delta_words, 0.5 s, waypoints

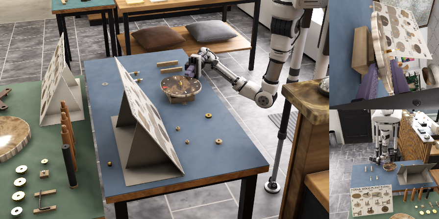R 80 775 1514, -40 5 -92, -2 -100 -4, 23. Base. Camera 834, -2 53 85, 100 3 0

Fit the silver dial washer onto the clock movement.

R right 8 up 55 away 42 tipaway 2 cw 12 tipleft 8 B500500500
